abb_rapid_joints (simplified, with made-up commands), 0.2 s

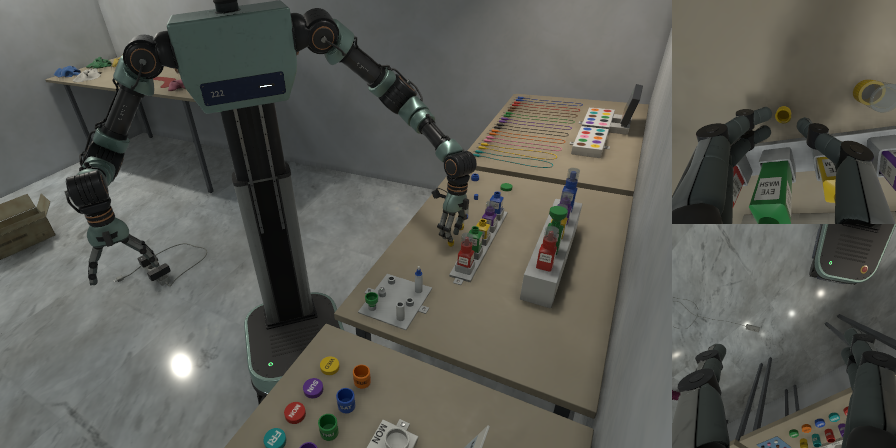R joints 0 37 109 39 -105 -90, 410 -386 222, 0 0 -100, -21 98 0, 126, tips 0 -75 146, 12 74 147, -12 74 147. L joints -11 46 71 56 -65 -78, 331 546 47, 4 -8 -100, -49 87 -9, 28, tips 0 23 146, 12 -21 147, -12 -22 146. Torso joints 901. Base. Camera 1419 -7 897, -82 14 -55, 23 97 -9
T_ROB_R: MoveAbsJ [0.1,37.4,109.4,39.0,-105.2,-90.3], v10, fine, tool0;
T_ROB_R: g_MoveTo 126.1;
T_ROB_R: Set_thumb [0.0,-74.9,145.6];
T_ROB_R: Set_index [11.5,73.7,146.7];
T_ROB_R: Set_middle [-11.5,73.7,146.7];
T_ROB_L: MoveAbsJ [-11.4,46.3,71.0,56.2,-64.9,-77.5], v10, fine, tool0;
T_ROB_L: g_MoveTo 27.6;
T_ROB_L: Set_thumb [0.0,23.0,145.5];
T_ROB_L: Set_index [11.5,-21.4,146.6];
T_ROB_L: Set_middle [-11.5,-22.0,146.3];
Set_torso [900.8];
Set_base [0.0,0.0,0.0];

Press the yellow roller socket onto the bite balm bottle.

T_ROB_R: Set_index [11.5,73.6,146.8];
T_ROB_R: Set_middle [-11.5,73.6,146.8];
T_ROB_L: MoveAbsJ [-9.9,44.7,68.5,55.1,-64.4,-79.2], v50, fine, tool0;
T_ROB_L: g_MoveTo 27.5;
T_ROB_L: Set_thumb [0.0,23.3,145.5];
T_ROB_L: Set_index [11.5,-21.7,146.7];
T_ROB_L: Set_middle [-11.5,-22.2,146.1];
Set_base [0.1,0.2,0.0];
